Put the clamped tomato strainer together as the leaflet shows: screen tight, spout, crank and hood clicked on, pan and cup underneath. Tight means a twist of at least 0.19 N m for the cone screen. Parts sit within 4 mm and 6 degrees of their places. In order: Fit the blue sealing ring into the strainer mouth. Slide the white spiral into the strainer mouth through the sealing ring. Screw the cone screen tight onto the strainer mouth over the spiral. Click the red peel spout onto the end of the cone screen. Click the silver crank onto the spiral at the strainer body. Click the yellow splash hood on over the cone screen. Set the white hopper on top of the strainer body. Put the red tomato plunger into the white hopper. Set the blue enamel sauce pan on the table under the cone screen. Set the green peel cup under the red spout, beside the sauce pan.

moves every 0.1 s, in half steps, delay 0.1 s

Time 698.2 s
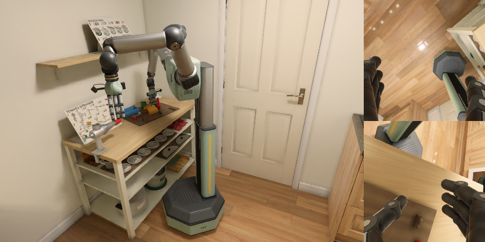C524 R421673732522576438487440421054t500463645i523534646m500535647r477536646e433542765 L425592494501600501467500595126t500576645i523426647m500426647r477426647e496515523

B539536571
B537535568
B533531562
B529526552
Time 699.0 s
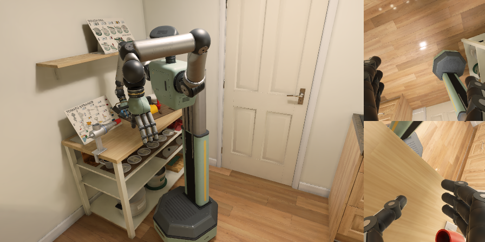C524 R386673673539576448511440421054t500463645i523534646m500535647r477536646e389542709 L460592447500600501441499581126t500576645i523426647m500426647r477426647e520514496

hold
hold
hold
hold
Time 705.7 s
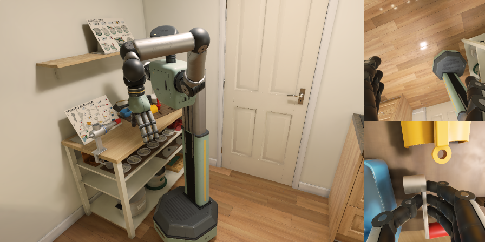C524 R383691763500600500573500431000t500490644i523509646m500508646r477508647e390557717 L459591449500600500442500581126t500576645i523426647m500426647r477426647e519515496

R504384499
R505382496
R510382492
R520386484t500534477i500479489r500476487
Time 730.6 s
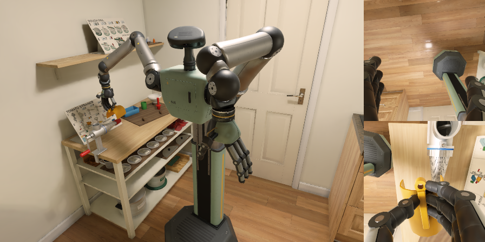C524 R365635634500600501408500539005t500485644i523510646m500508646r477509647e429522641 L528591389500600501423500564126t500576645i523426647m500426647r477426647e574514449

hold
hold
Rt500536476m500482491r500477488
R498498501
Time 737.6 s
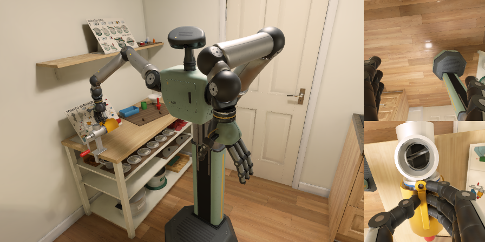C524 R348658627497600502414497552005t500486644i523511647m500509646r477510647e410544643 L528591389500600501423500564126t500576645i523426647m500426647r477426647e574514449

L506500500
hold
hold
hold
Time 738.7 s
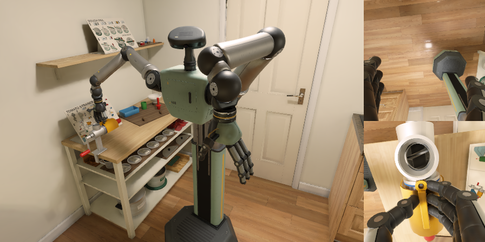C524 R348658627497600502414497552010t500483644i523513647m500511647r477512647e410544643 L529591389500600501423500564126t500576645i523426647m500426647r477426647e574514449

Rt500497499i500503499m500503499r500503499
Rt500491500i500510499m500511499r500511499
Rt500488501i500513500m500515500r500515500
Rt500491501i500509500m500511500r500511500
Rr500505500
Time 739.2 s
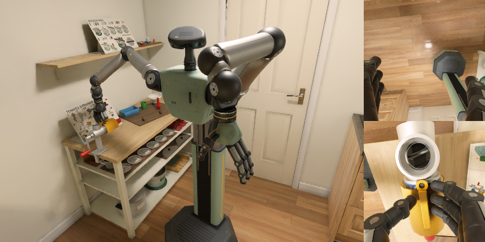C524 R348658627497600502414497552029t500475644i523523646m500522646r477523646e410544643 L529591389500600501423500564126t500576645i523426647m500426647r477426647e574514449

Rt500499500i500501500m500501500
R502492499
R503476501
R503456503500498500500
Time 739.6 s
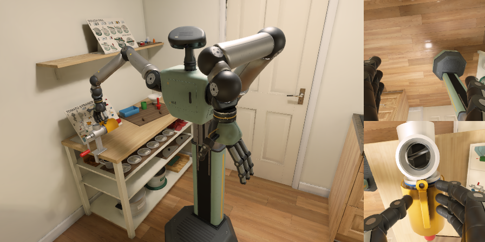C524 R348657627497600502414497552035t500473645i523525646m500525646r477526646e411543643 L528591389500600501423500564126t500576645i523426647m500426647r477426647e574514449

R502436510502494499500
R502438521504482499500
R498474539506464500500
R495510555507450502500
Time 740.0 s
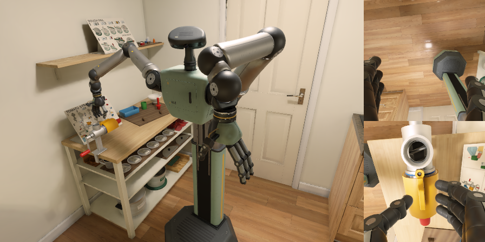C524 R348645631497600504409496542034t500473645i523525646m500525646r477526646e414537642 L529591389500600501423500564126t500576645i523426647m500426647r477426647e574514449

R493526560509446501500
R494528562509446501500
R493528560509446501500
R495528560510446503500
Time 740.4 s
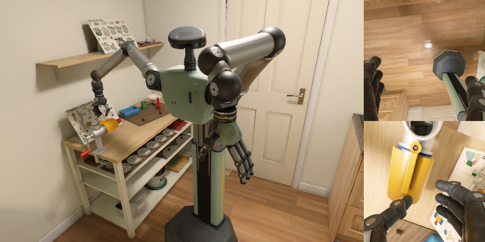C524 R345651644494599509400494502034t500473645i523525646m500525646r477526646e413537641 L528591389500600501423500564126t500576645i523426647m500426647r477426647e574514449

R497528559510446503500
R497526559510446503500
R495526560510446503500
R494526558509446501500
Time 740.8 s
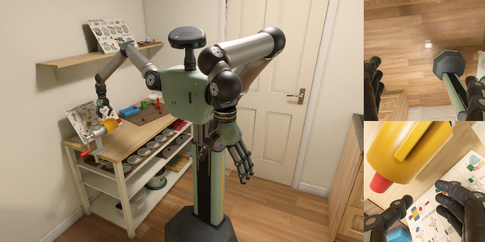C524 R344658657488599512408494461034t500473645i523525646m500525646r477526646e411538640 L529591389500600501423500564126t500576645i523426647m500426647r477426647e574514449

R493528560511446500500
R495528560511446502500e483516496
R496526557510448503500e486518497
R498522550507454502500
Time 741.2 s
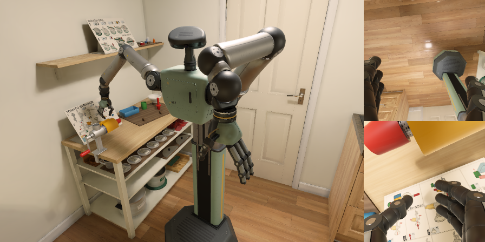C524 R341665670482597514432498427034t500473645i523525646m500525646r477526646e407543640 L528591389500600501423500564126t500576645i523426647m500426647r477426647e574514449

R498516539505466502500
R499510526504478500500
R502502510503490501500
hold
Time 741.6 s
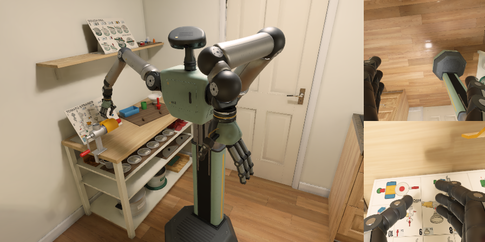C524 R340669677479597513450500413034t500473645i523525646m500525646r477526646e406546640 L529591389500600501423500564126t500576645i523426647m500426647r477426647e574514449

hold
R503498501500500500500
hold
hold
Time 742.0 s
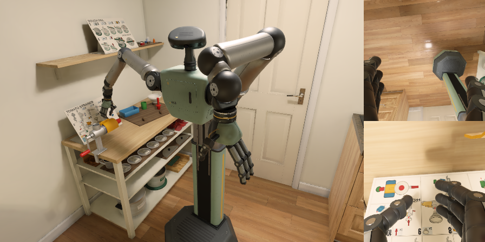C524 R340668677478597513451500413034t500473645i523525646m500525646r477526646e406546640 L529591389500600501423500564126t500576645i523426647m500426647r477426647e574514449

Rt500498501i500502501m500502501r500502501
Rt500482503i500518503m500519503r500518503
Rt500454499i500543500m500543500r500542500
Rt500436485i500564487m500562488r500563487
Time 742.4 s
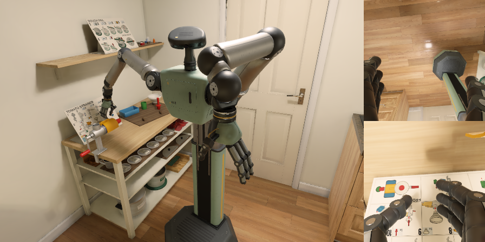C524 R340669677478597513451500413053t500464647i523535649m500536649r477536649e406546640 L529591389500600501423500564126t500576645i523426647m500426647r477426647e574514449

Rt500441478i500552484m500557481r500552484
Ri500536482m500537482r500535483
Rt500480486i500518488m500517488r500518488
Rt500492493
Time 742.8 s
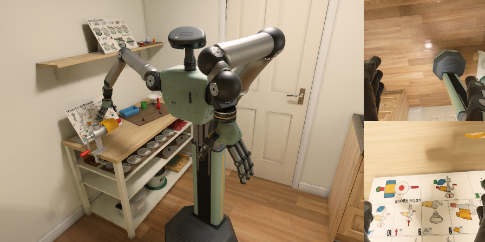C524 R340668677478597513451500413126t500403630i523597633m500599632r477596634e406546640 L529591389500600501423500564126t500576645i523426647m500426647r477426647e574514449

Rt500495495
hold
B499499499
B496493493
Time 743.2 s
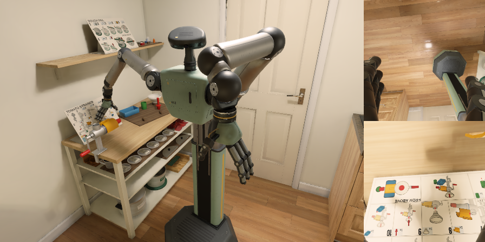C524 R340668677478597513451500413126t500398625i523602629m500600630r477602629e406546641 L529591389500600501423500564126t500576645i523426647m500426647r477426647e573514449

B490485485
B484476476
B479468468
B474461461
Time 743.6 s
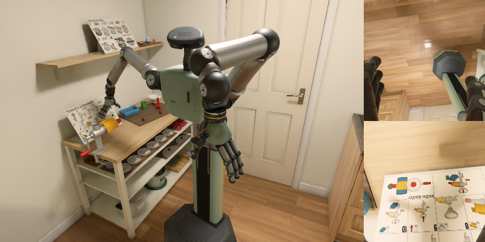C524 R345667695479597515446501416126t500397625i523602629m500600630r477602629e409546660 L517592396500600501426499568126t500576645i523426647m500426647r477426647e563514457

B469456456
B466452451
B464449448
B462447445
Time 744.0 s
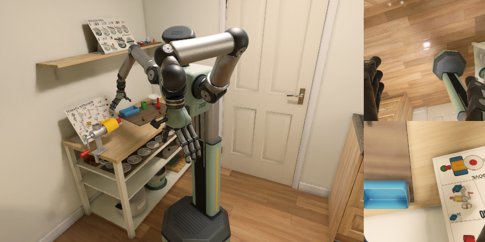C524 R360669743481597517434500425126t500397625i523602629m500600630r477602629e419546700 L488591423500600501437500578126t500576645i523426647m500426647r477426647e541514477

B462446445
B463447445
B465450448
B468454453
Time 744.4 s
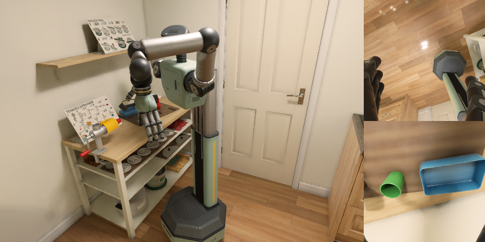C524 R387669796484597520423500437126t500397625i523602629m500600630r477602629e438546742 L458591459500600500451500587126t500576645i523426647m500426647r477426647e521514502

B471459458
B476465464
B481472471
B487480480
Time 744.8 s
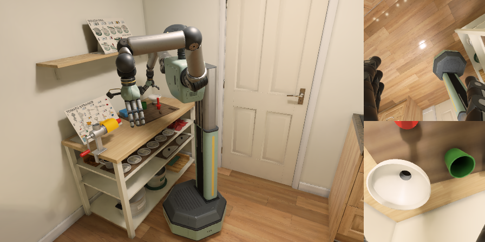C524 R412669831487597521415500447126t500397625i523602629m500600630r477602629e454545769 L442591488500600500462500592126t500576645i523426647m500426647r477426647e509515521

B493489488
hold
hold
hold
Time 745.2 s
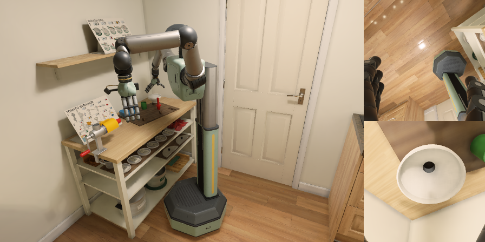C524 R419669839487597522414500449126t500397625i523602629m500600630r477602629e458545773 L438591495500600500465500594126t500576645i523426647m500426647r477426647e507515524

hold
hold
hold
hold
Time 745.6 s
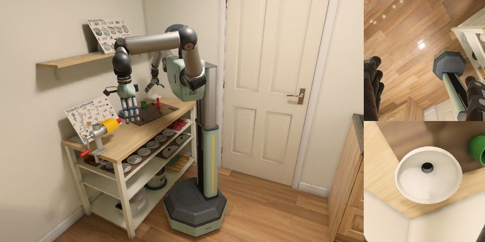C524 R419668838487597522414500449126t500397625i523602629m500600630r477602629e457546773 L438591494500600501465500594126t500576645i523426647m500426647r477426647e507514524

hold
hold
hold
R490510497500498500500t500503503i500497502m500497502r500497502
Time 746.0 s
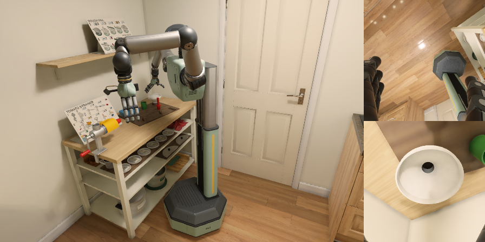C524 R419668838487597522414500449126t500397625i523602629m500600630r477602629e457546773 L438591494500600501465500594126t500576645i523426647m500426647r477426647e507514524

R478528500501496502500t500505505i500494504m500494504r500494504
R482552498t500506505i500495503
R493566498t500506505i500496502m500495503r500494503
R499558498t500506505i500496502m500496502r500495503
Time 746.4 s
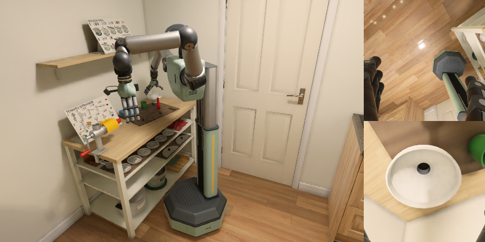C524 R415677838486597522415500448126t500402629i523597632m500595633r477596633e454555775 L438591494500600501465500594126t500576645i523426647m500426647r477426647e507514524

R502538499t500501500i500501499m500501499r500500499
R504516499t500508505i500496502m500496502r500496502
R504502499t500501501i500499500m500499500r500499500
Rt500502502i500498501m500498501r500497502
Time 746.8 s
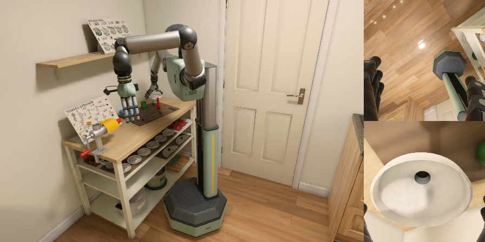C524 R415685838486597522415500448126t500407633i523594634m500592635r477592635e453559776 L438591494500600500465500594126t500576645i523426647m500426647r477426647e507514524

Rt500511507i500493504m500493504r500493504
Rt500500501i500497502m500499501r500499501
Rt500502502i500495504m500497503r500497503
Rt500503503i500494505m500495504r500495504
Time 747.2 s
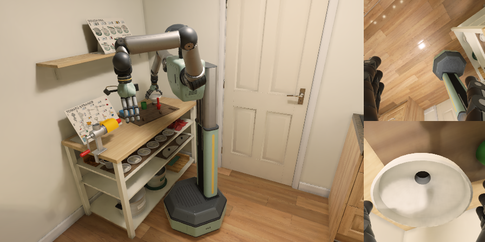C524 R415685838486597522415500448126t500411636i523589636m500588637r477588637e453559776 L438591494500600500465500594126t500576645i523426647m500426647r477426647e507514524

Rt500508506i500491507m500491507r500491507
Rt500511507i500489507m500489507r500489507
Rt500512507i500488506m500488506r500489506
Rt500502501i500488504m500488504r500488504
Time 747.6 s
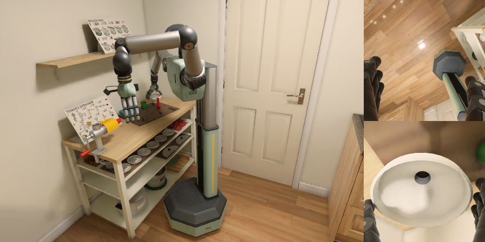C524 R415685838486597522415500448126t500417641i523579644m500580644r477579644e453559776 L438591494500600500465500594126t500576645i523426647m500426647r477426647e507514524

Rt500505502i500498500m500497501r500499500
Rt500512505i500499500m500496502r500499500
Rt500521508i500497501m500494502r500497501
Ri500494503m500491504r500494503
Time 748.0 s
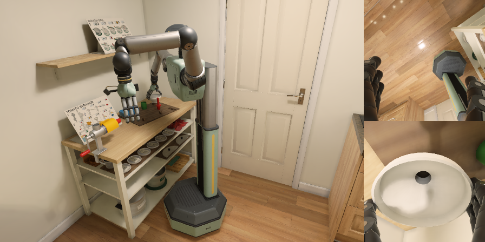C524 R415684838487597522415500448126t500419642i523575645m500578644r477575645e453559776 L438591494500600501465500594126t500576645i523426647m500426647r477426647e507514524

Rt500521507i500490504m500486505r500490504
Ri500489505m500486506
Rt500519507
Ri500490504
R502496499
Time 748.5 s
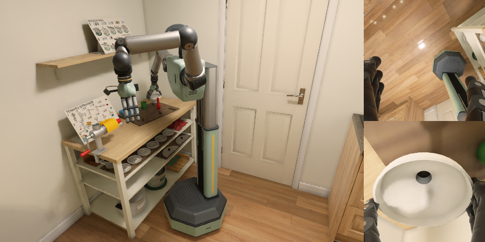C524 R415684838487597522415500448126t500419642i523574646m500578645r477574646e453559776 L438591494500600501465500594126t500576645i523426647m500426647r477426647e507514524

R502480499
R503458497500502500500
R508426486500512500500
R515406473501526502500
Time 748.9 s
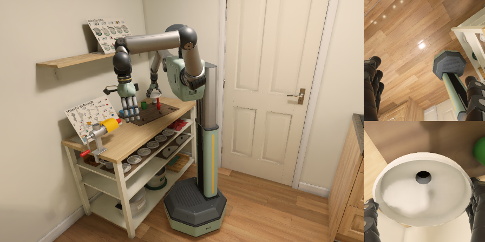C524 R415676837488597522413500451126t500419642i523574646m500577645r477574646e455551775 L438591495500600500465500594126t500576645i523426647m500426647r477426647e507514524

R522404457501540502500
R527416442498552501500t500521508i500492503m500488504r500492503
R528426440498558501500
R528432440498560501500
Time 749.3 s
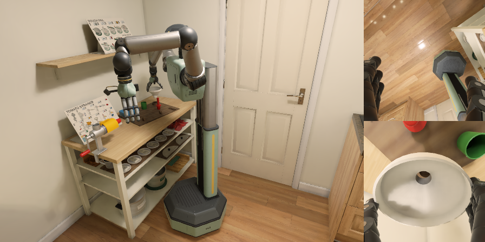C524 R421657826495597526401499486126t500419642i523574646m500578645r477575646e463534769 L438591494500600501465500594126t500576645i523426647m500426647r477426647e507514524

R528434440497560499500e523448470
R530430437497560499500e520450469
R530430437499560498500e523454470
R530432439500560500500e525460471
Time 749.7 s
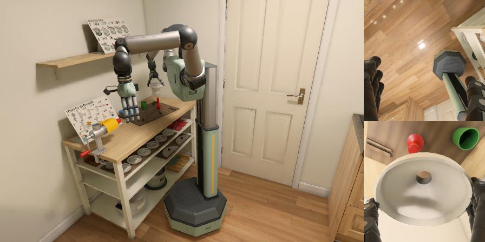C524 R427642812507597524405499531126t500420642i523575646m500578645r477575646e470523762 L438591494500600500465500594126t500576645i523426647m500426647r477426647e507514524

R528434440498558501500
R528438444497554499500e531478482
R522450457497544499500e535494495
R515468471498530501500e530506506
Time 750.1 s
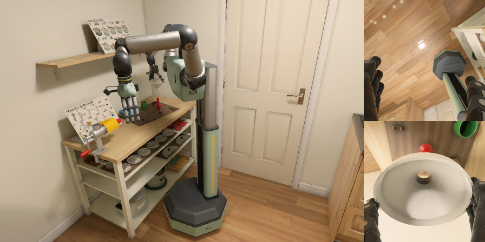C524 R433629800515597519424499565126t500420642i523575646m500578645r477575646e478518758 L438591494500600501465500594126t500576645i523426647m500426647r477426647e507514524

R508484486498516501500e514508508
hold
hold
hold
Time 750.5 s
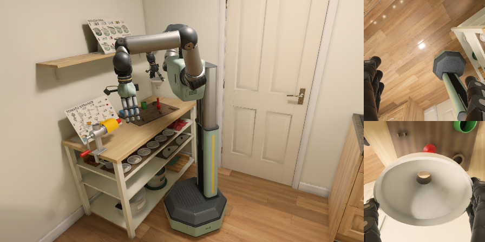C524 R433628799517597517429500570126t500420642i523575646m500578645r477575646e480518759 L438591494500600501465500594126t500576645i523426647m500426647r477426647e507514524

hold
R504498499 B502504506
R504498499500500500500 B504512516
B507521527
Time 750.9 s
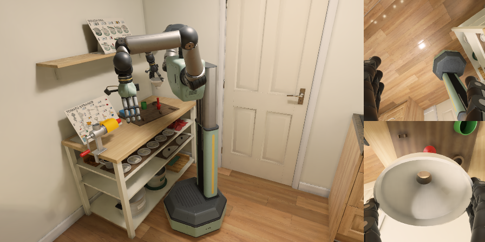C524 R430628796516597517427500568126t500420642i523575646m500578645r477575646e477518756 L441590492500600500463500593126t500576645i523426647m500426647r477426647e510514522

R504492488502500499500 B510529538
B512536547
B514543556
B515549564
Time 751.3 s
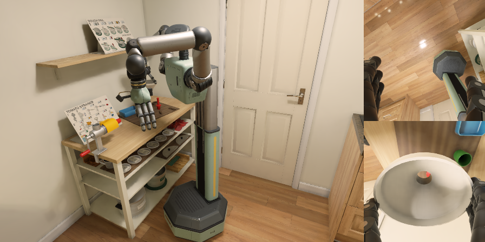C524 R411628765514597520418500558126t500420642i523575646m500578645r477575646e463518733 L465591465500600501450500587126t500576645i523426647m500426647r477426647e528515506

B516553570
B517555573
B517558576
B517559577
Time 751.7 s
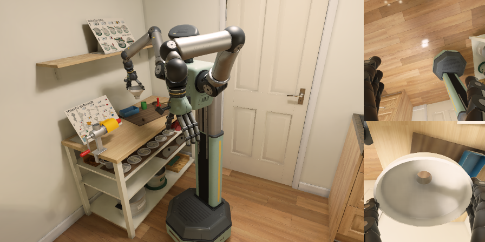C524 R390628714509597523407500538126t500420642i523575646m500578645r477575646e448518694 L509591434500600501432500573126t500576645i523426647m500426647r477426647e562514488

B517558576
B517556574
R503498503t500519507i500491503m500486505r500490503 B516553569
B515549564
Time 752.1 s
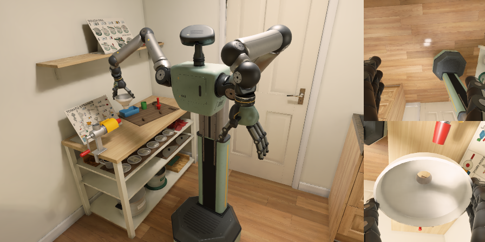C524 R381627657504597524401500516126t500419642i523575646m500578645r477575646e441518652 L561591412500600501417499556126t500576645i523426647m500426647r477426647e600514477

B514543557
B512536549
B509529539
B507521529
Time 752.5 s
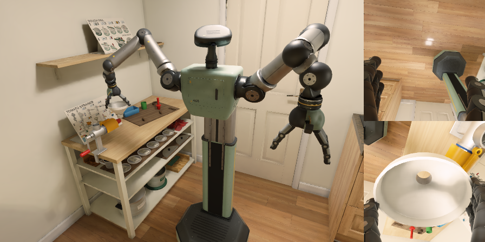C524 R382627619500597525400500501126t500419642i523575646m500578645r477575646e442518624 L598592404499600501410499543126t500576645i523426647m500426647r477426647e626514475

B505512517
hold
hold
hold
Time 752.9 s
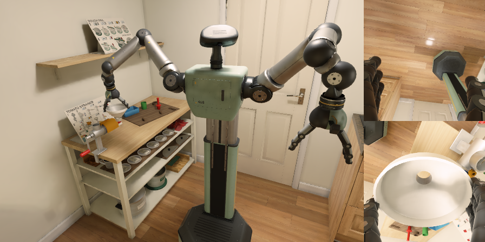C524 R383627613499597525400500498126t500419642i523574646m500578645r477575646e443518618 L604591404500600501408499540126t500576645i523426647m500426647r477426647e631514475

hold
hold
hold
hold
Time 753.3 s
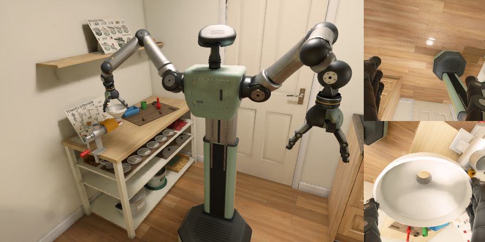C524 R382628613499597525400500498126t500419642i523575646m500578645r477575646e443518618 L604591404500600501408500540126t500576645i523426647m500426647r477426647e630514475

hold
hold
hold
R482498503e484516504
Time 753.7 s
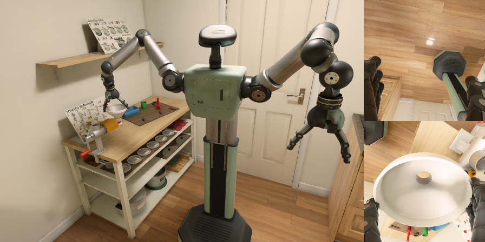C524 R382628613499597525400500498126t500419642i523575646m500578645r477575646e443518618 L604591404500600501408500540126t500576645i523426647m500426647r477426647e631514475

R460498501e467530504
R431498499
R404498500500502500500
R387500501
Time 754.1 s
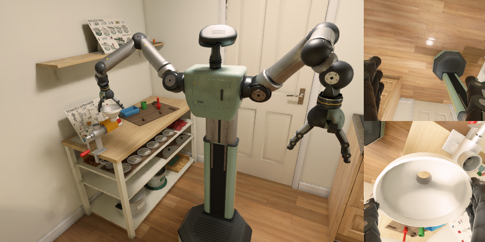C524 R368627613500597524400500498126t500419642i523574646m500578645r477575646e432525615 L604591404500600501408500540126t500576645i523426647m500426647r477426647e631514474

R382500500
R391500501
R409504503503502501500
R446516504
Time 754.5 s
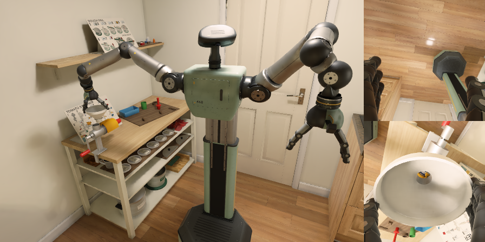C524 R343628612501597524400501500126t500419642i523575646m500578645r477575646e415537599 L603591404500600501408500540126t500576645i523426647m500426647r477426647e631514475

R482524503501500502500
R499516503
hold
hold
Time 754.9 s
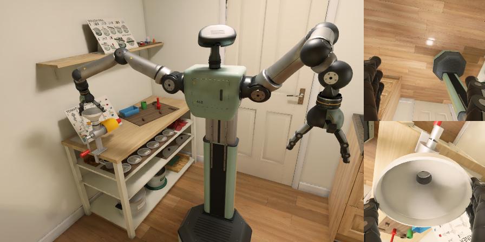C524 R340632612501597524400501500126t500419642i523575646m500578645r477575646e413541598 L604591404500600501408500540126t500576645i523426647m500426647r477426647e631514475

hold
hold
hold
R503500501
